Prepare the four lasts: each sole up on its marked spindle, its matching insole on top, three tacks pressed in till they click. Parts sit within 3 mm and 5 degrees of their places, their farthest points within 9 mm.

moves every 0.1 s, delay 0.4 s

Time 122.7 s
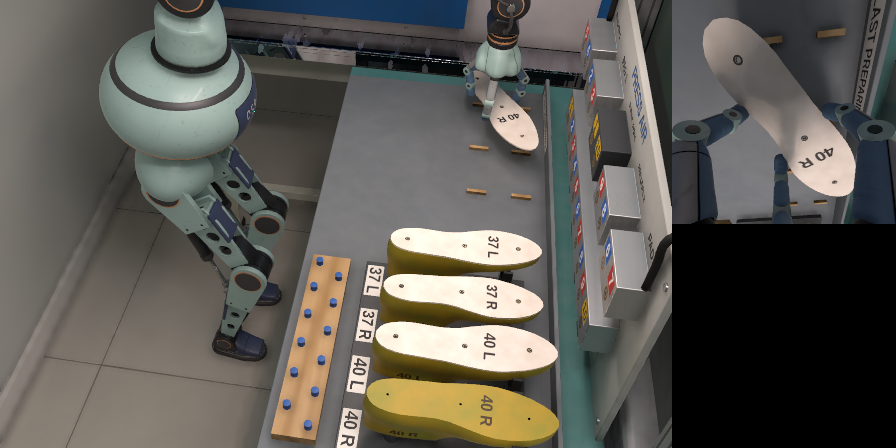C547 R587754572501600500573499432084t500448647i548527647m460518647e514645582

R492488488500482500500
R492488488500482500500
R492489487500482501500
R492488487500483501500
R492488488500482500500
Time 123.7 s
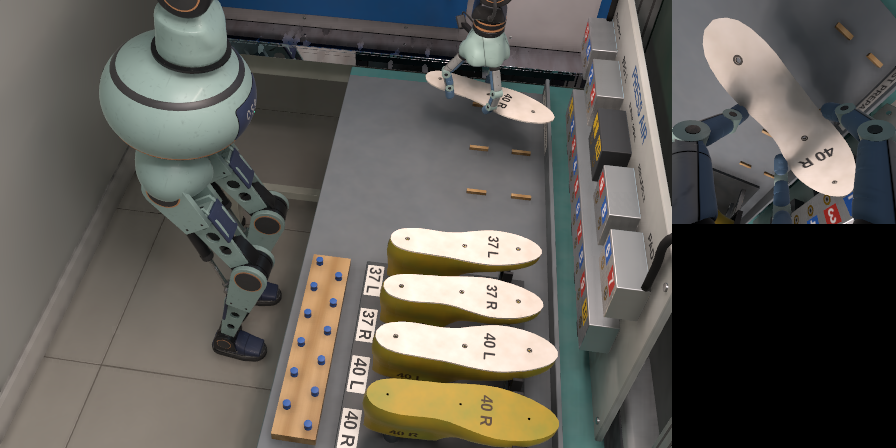C547 R576739558500600499600500494084t500448647i548527647m460518647e503633576

R498496497500494500500
R499499499
hold
R500500500
hold
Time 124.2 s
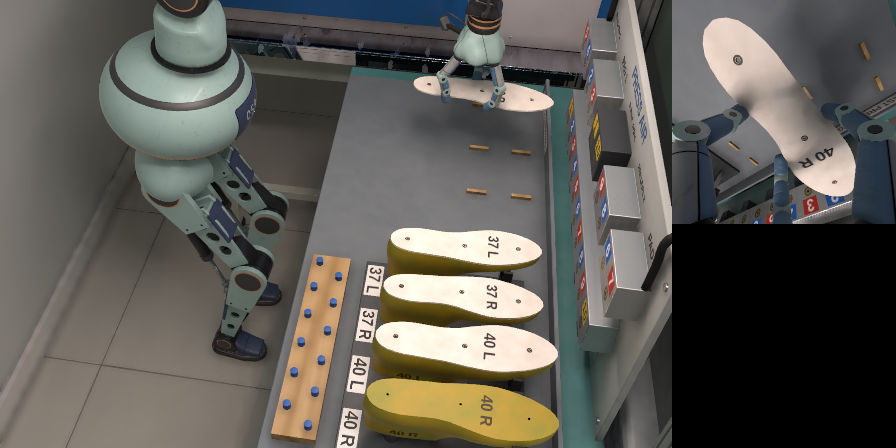C547 R572734552500600499597500523084t500448647i548527647m460518647e499629575

hold
B500497500
B500494500
B500492500
B500489500
B500487500
B500485500
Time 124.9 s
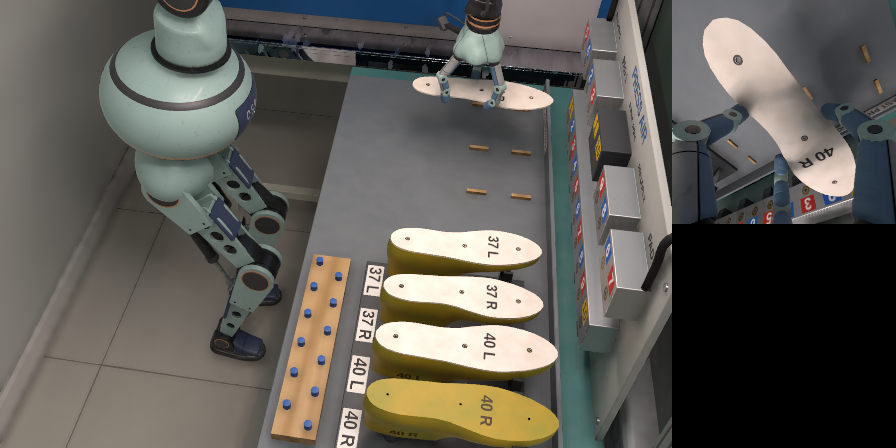C547 R572733552500600498597500524084t500448647i548527647m460518647e499629574

B500483500
B500481500
B500478500
B500476500
B500474500
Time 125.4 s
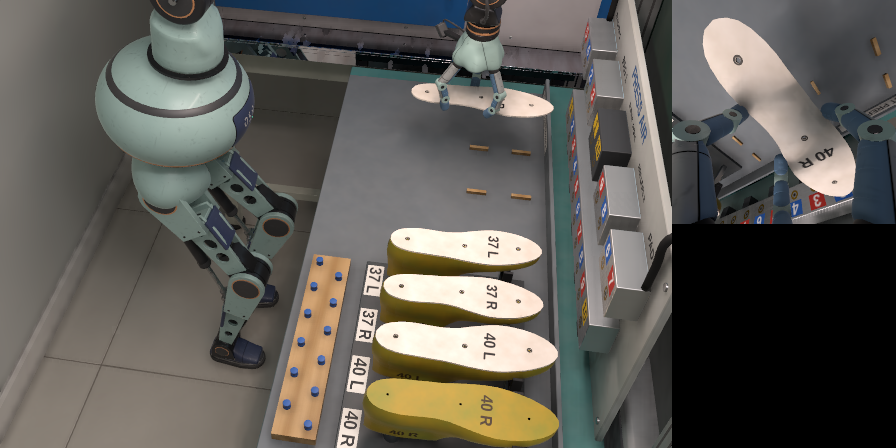C547 R571733546500600499597500524084t500448647i548527647m460518647e498629568

B500473500
B500471500
B501470500
B501468500
B500467500
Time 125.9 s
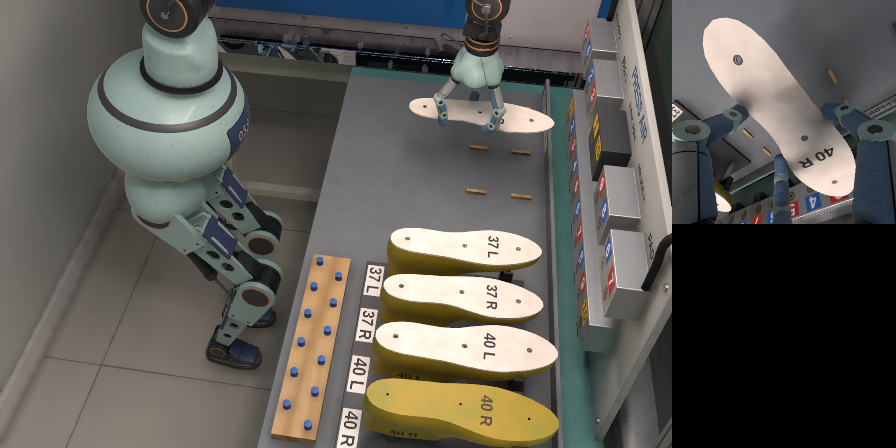C547 R569733535500600499597500524084t500448647i548527647m460518647e496629556

B500465500
B500464500
B500463500
B500463500
B500462500
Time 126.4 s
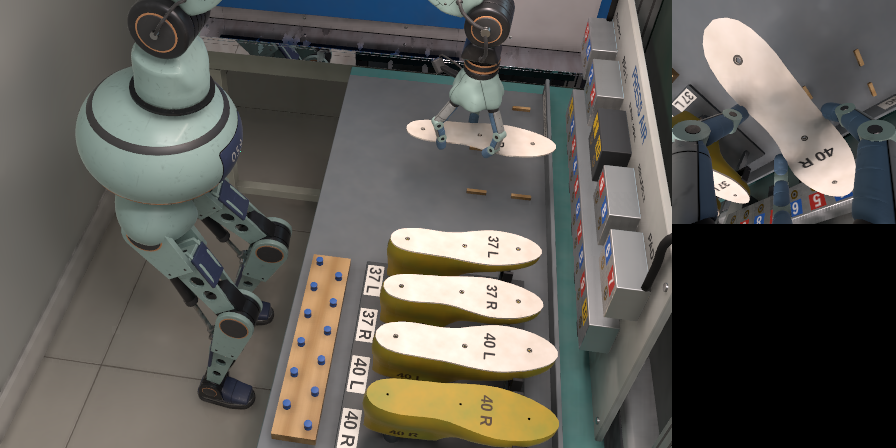C547 R566734517500600499597500524084t500448647i548527647m460518647e493629539

B500461500
B500460500
B500459499
B500460499
B500460500
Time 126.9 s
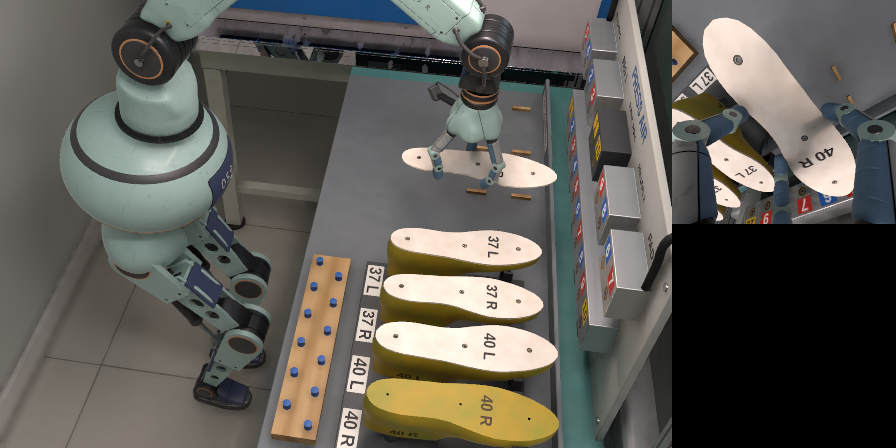C547 R563733497500600499597500524084t500448647i548527647m460518647e490629519

B500461500
B500460500
B501461500
B501462500
B500463500
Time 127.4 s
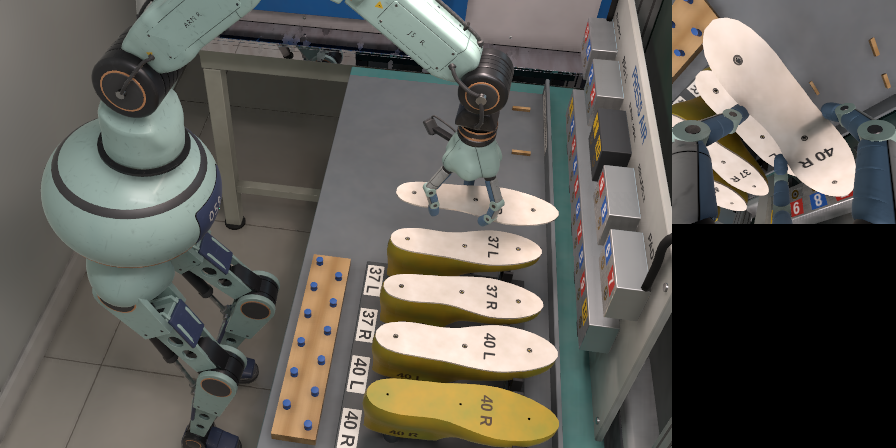C547 R559733475500600499597500524084t500448647i548527647m460518647e486629497

B500463500
B500464500
B500465500
B500466500
B500467500
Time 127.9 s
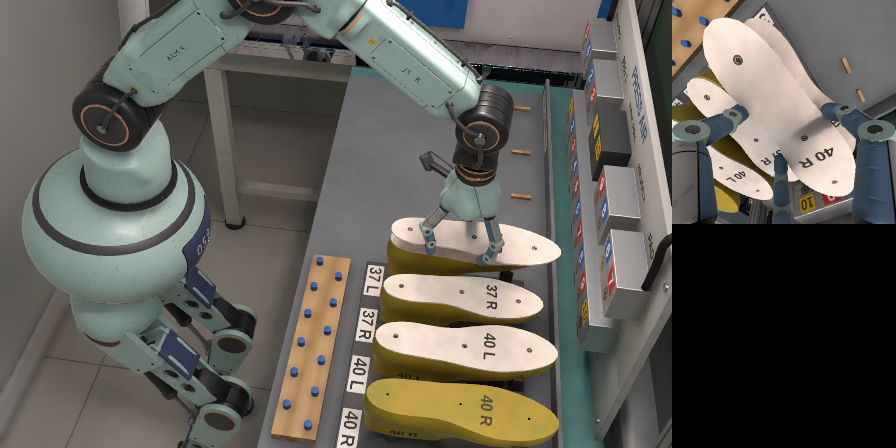C547 R556733454500600499597500524084t500448647i548527647m460518647e483629476

B500469500
B500471500
B500472500
B500474500
B500476500
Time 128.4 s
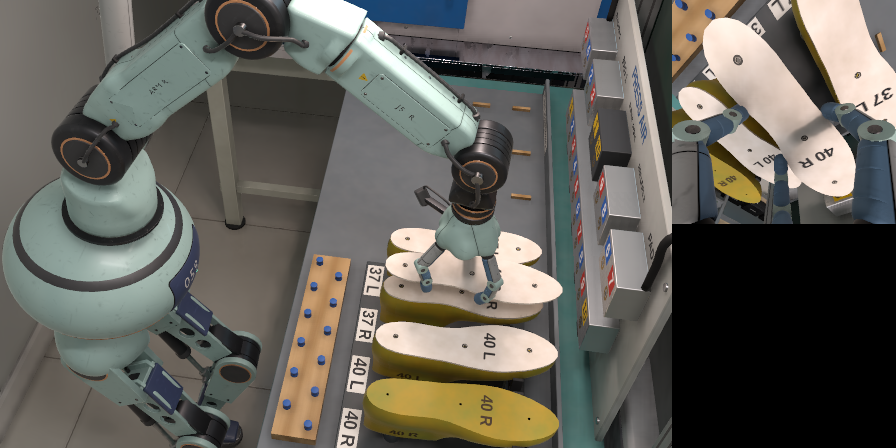C547 R552733435500600499597500524084t500448647i548527647m460518647e480629457

B500478500
B500479500
B500481500
B500484500
B500487500
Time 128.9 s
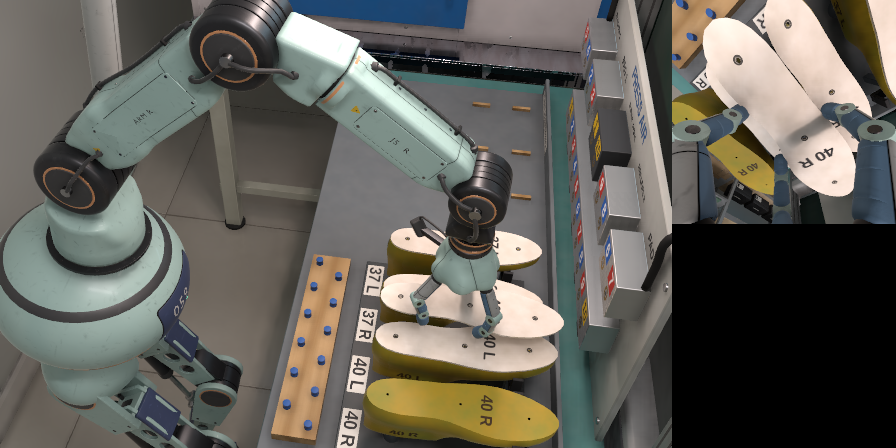C547 R550733420500600499597500524084t500448647i548527647m460518647e477629443

B500489500
B500491500
B500493500
B500495500
hold
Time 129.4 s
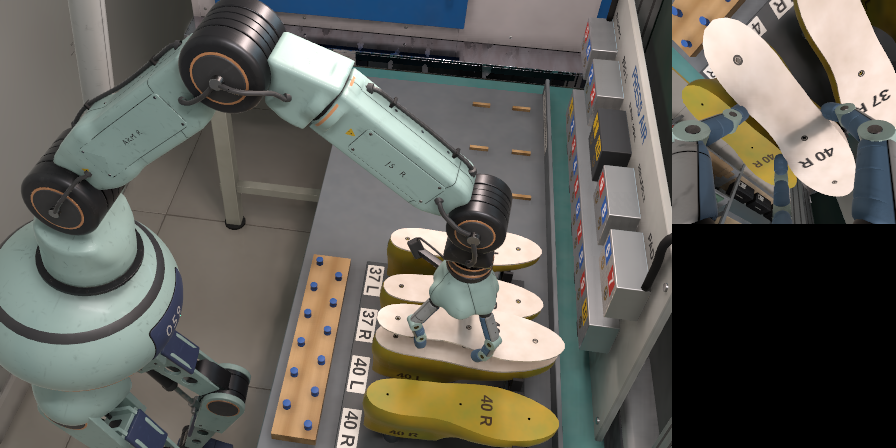C547 R548733410500600499597500524084t500448647i548527647m460518647e476629433

hold
hold
hold
hold
hold
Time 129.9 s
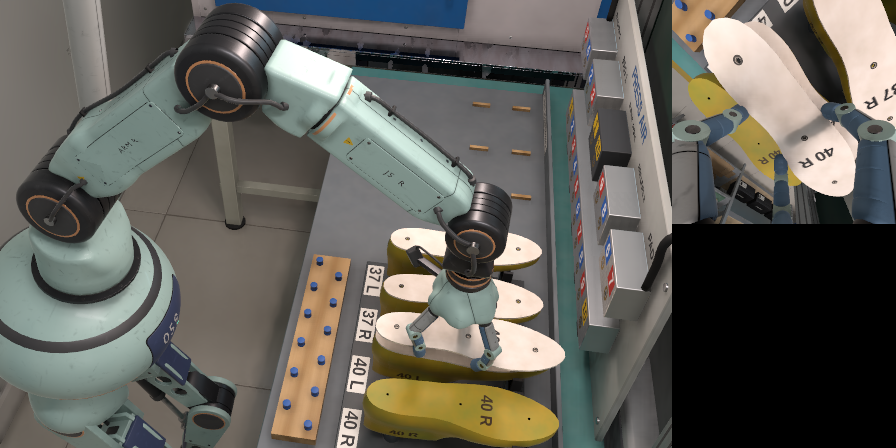C547 R548733407500600499597500524084t500448647i548527647m460518647e475629430

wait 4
R500500499
hold
hold
hold
R498503489
R496506478
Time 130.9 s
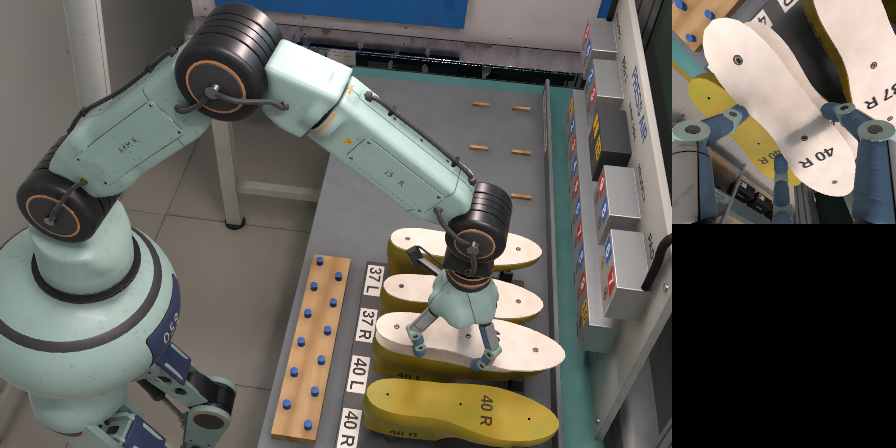C547 R548733407500600499597500524084t500448647i548527647m460518647e475629430

R495508469
R494510465
R494511467
R495511471
R497512482
R499512491
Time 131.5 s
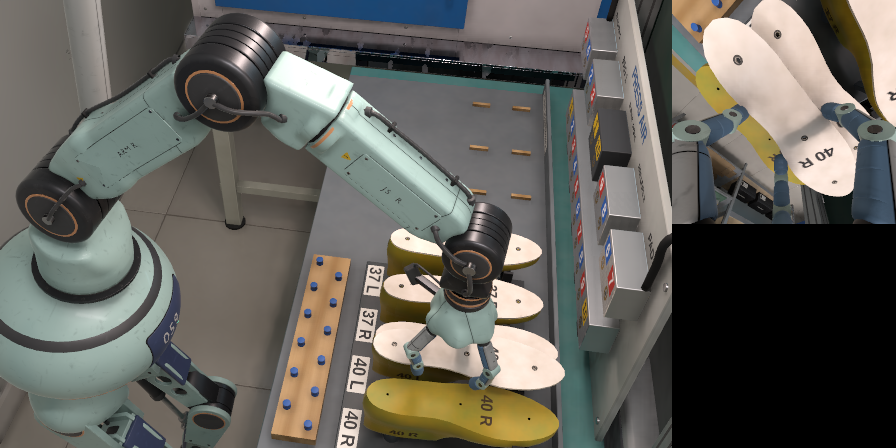C547 R546736399500600499597500524084t500448647i548527647m460518647e476631426

R500512497
R500510500
hold
R500501500
hold
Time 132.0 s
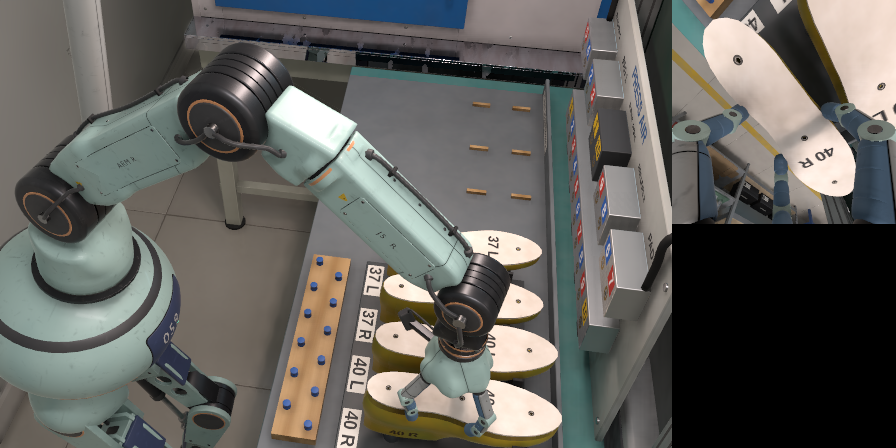C547 R544742386500600499597500524084t500448647i548527647m460518647e477635419

hold
Rt500499500i491496500m502503500
Rt500496499i497499500m496506500
Rt500492499i503503500m489510500
Rt500491500i506504500m487511500
Rt500493500i506504500m489510499
Rt500497500i504502500m495505500
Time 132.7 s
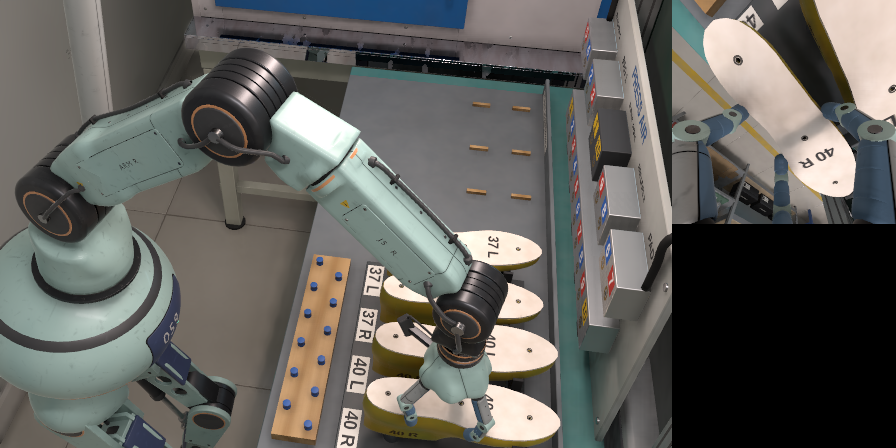C547 R544745386500600499597500524085t500448647i548527647m460519647e478636419

Ri501501500m498502500
hold
R500496500
R500488500m501499500
R500481503
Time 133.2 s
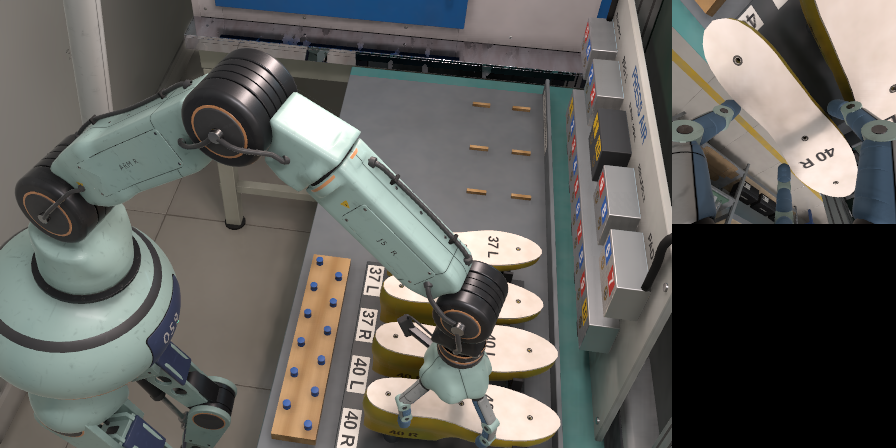C547 R544745386500600499597500524108t500438646i554531647m446532647e478636419

R500477508
R490480511500499500500t500512500i490494500m510494500
R472487511501497500500m510494500
R457494509501497500500i490494500m510494500
R452499507500497500500t500504500i490494500m510494500
R450501506500496500500t500503500i490494500m510494500
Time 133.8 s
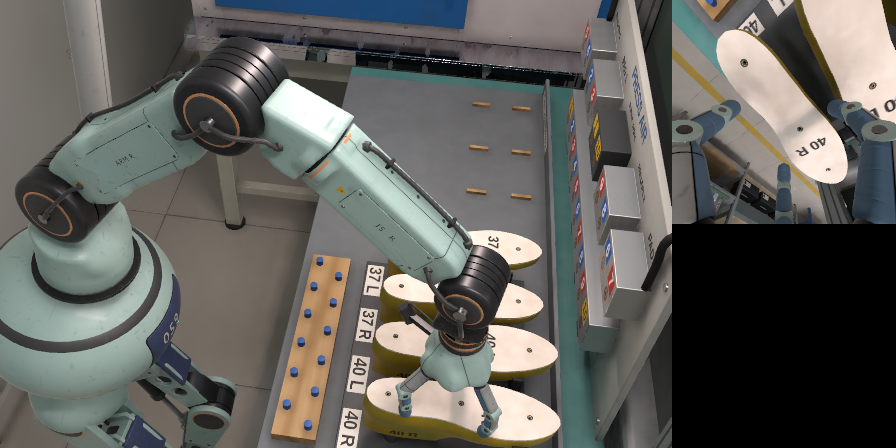C547 R544737387500600498597500524108t500438646i554531647m447531647e476633421

R450502505501496500500t500504500i490494500m510494500
R450505505501496501500t500511500i490494500m511494500
R452512506500497501500t500512500i490494500m511494500
R459522505500497501500t500512500i489494500m511494500
R468534504t500512500i489494500m511494500
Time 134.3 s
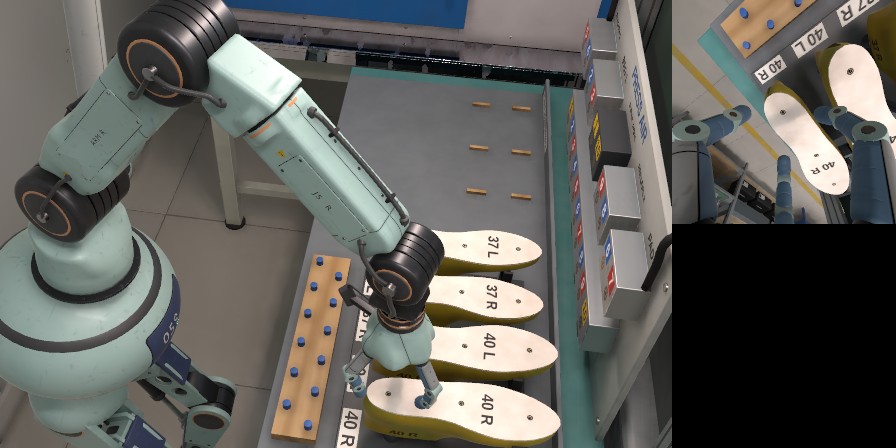C547 R523734392502600499595499530076t500451647i539522647m462522647e461619425

R479541502t500512500i489494500m510494500
R486544501t500512500i495497500m505497500
R491540501t500511500i495497500m504497500
R494530501t500505498i492495496m509495496
R496517501t500504500i498498500m502499500
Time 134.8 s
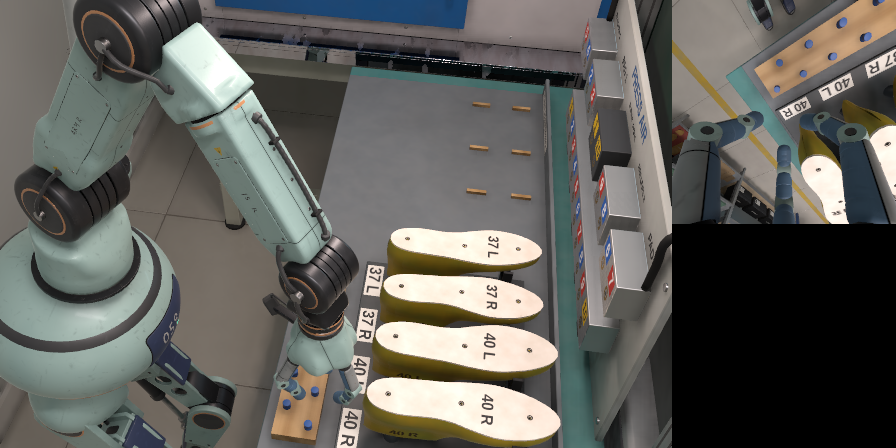C547 R499744395501600500593499536042t500467647i523514647m477513647e454614426

Rt500506497i492495496m508495496
R500501500t500502501i502501502m497502502
Rm497502501
Rt500498502
hold
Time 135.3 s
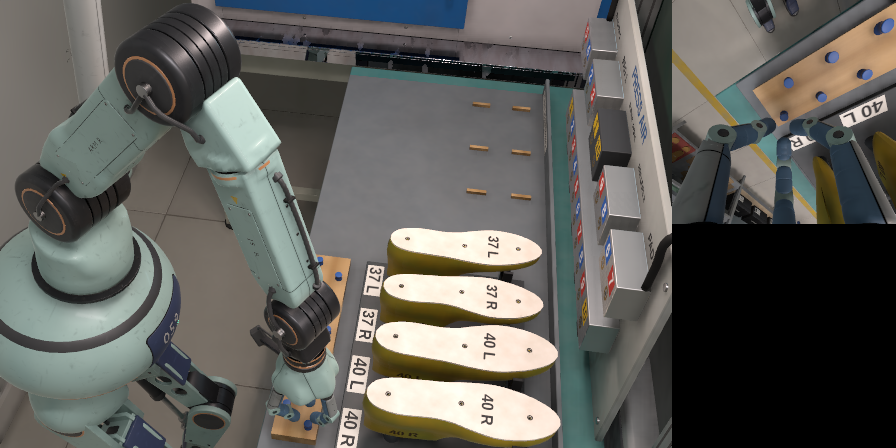C547 R494763396501600500593499536017t500481646i513508645m487507645e463622419

Ri501501500
hold
hold
R500506500
R500512500
R500515500
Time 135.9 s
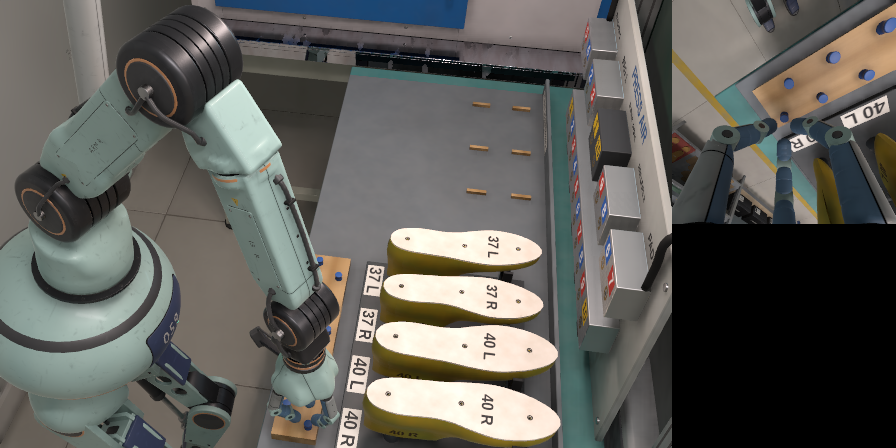C547 R494763396501600500593499535019t500482647i515509647m485509646e463623419

R500515501
R500513501500499500500
R500510500
R500506500
hold
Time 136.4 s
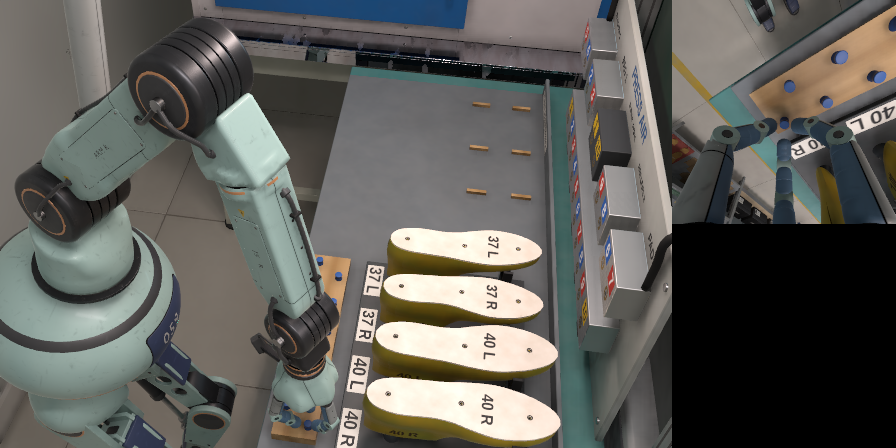C547 R494768396501600500594499535020t500482647i515509647m484509646e466625417

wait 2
Rt500506500i495497500m504498500
hold
Rt500506500i495497500m504498500
Rt500506500i495497500m504497500
Rt500502499i498499499m501499499
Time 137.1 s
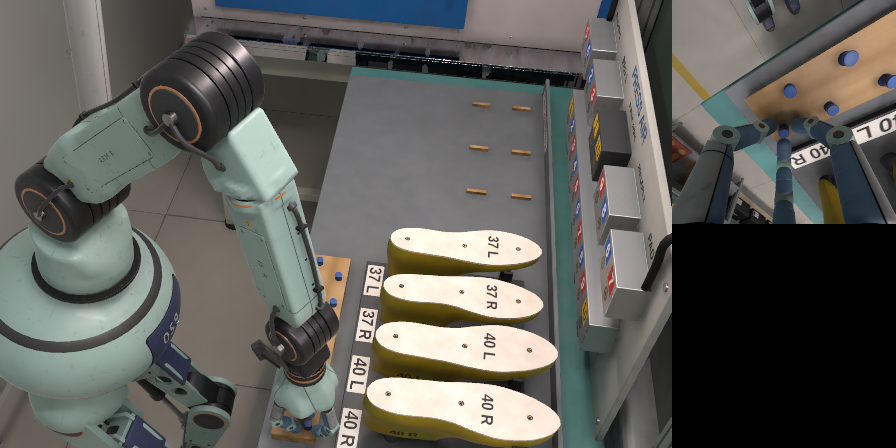C547 R494772396501600500593499536020t500482647i515509647m484509646e469628416

Rt500504497i494496496m505497497
Rt500507496i491494494m509495495
Ri491495495
Ri492496496
Rt500506497
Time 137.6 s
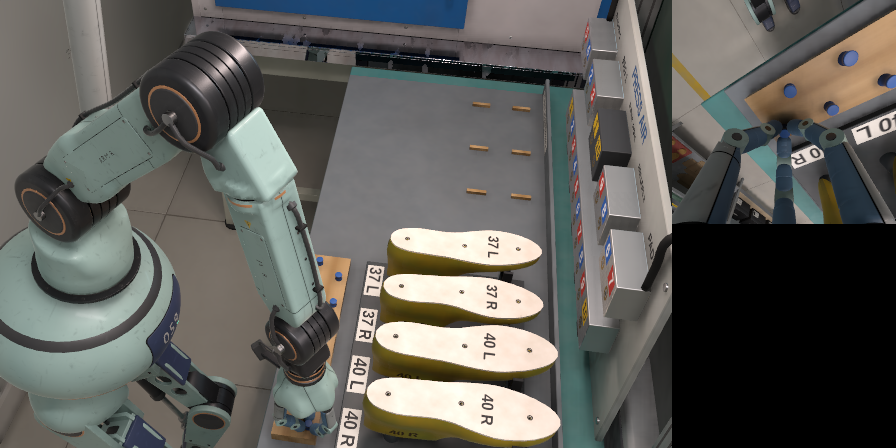C547 R494771396501600500593499536010t500489648i511507648m488507647e469628416

hold
hold
R500490500t500510494i487493492m513493492
R500479500t500514492i482490488m518490488
R502468500m518489488
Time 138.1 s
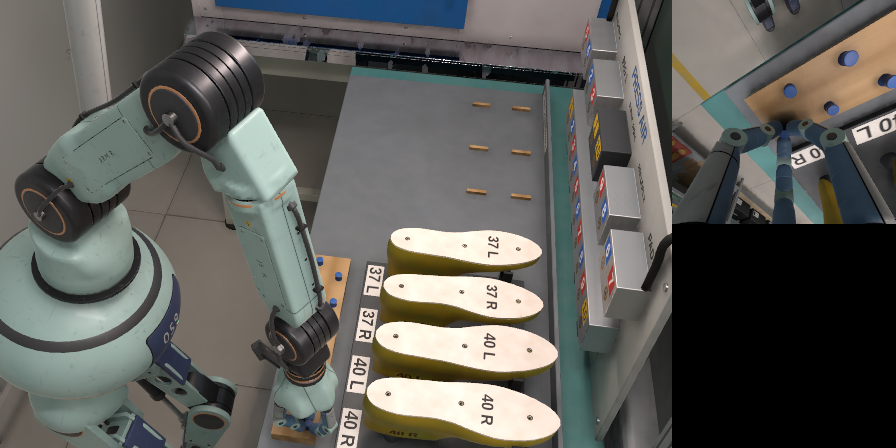C547 R494772396501600500593499536008t500489647i510506647m488507646e469628416

R505461499i482490488
R508454499
R510451499
R516451497
R524455496
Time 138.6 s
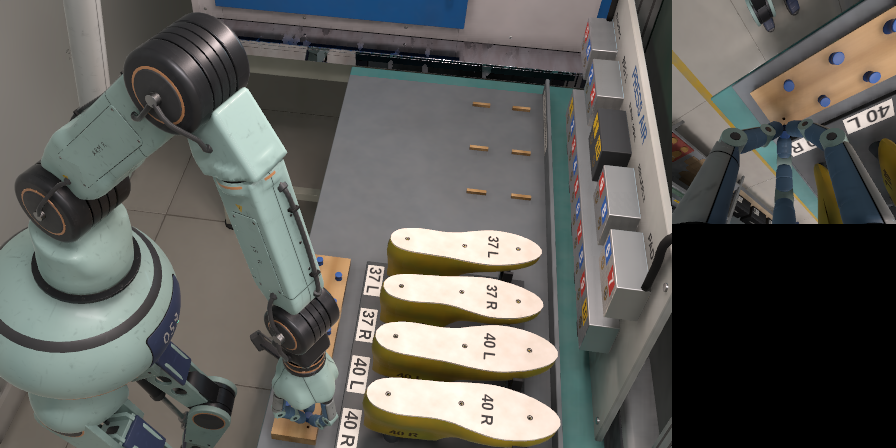C547 R494763396501600500593499536007t500490646i510506646m489507646e464623419

R536468494
R546480492
R552491492
R553498492
R553501492
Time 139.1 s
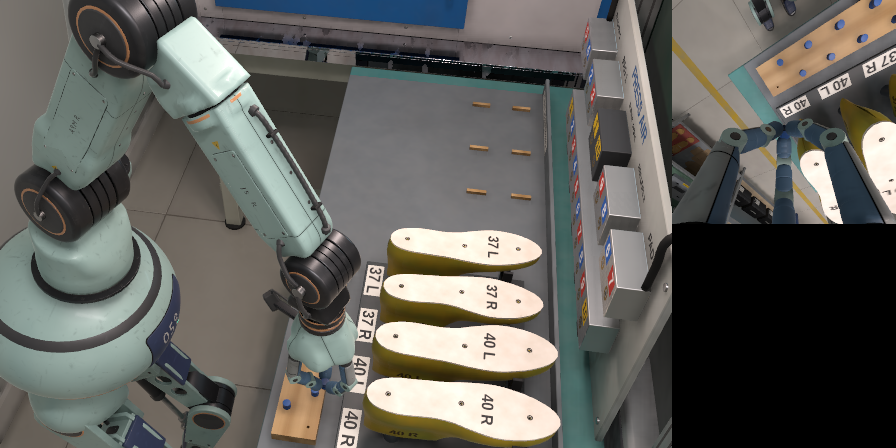C547 R502737395501600500593499536007t500490646i510505646m489506646e451613428

R552501491
R553501491
R554501491
R553501492
R553501492
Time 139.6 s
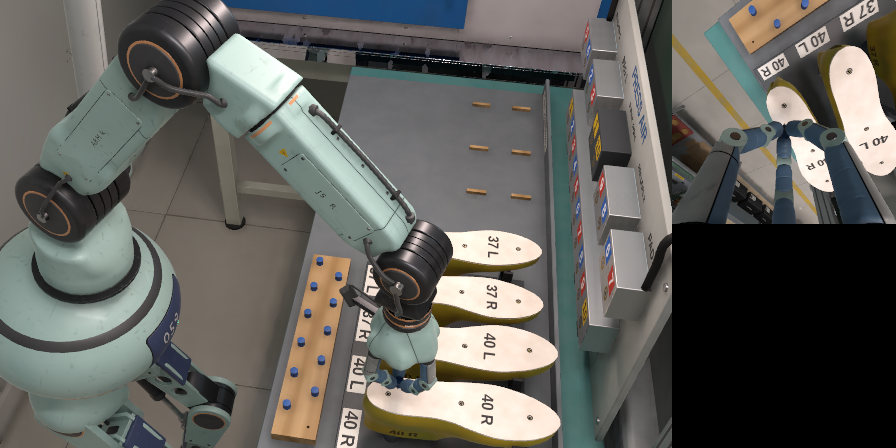C547 R529731390500600500593500536007t500490646i510505646m489506646e465622424

R551501492i482491488m519490488
R546502492
R532507495
R517512497499501499500
R506508499
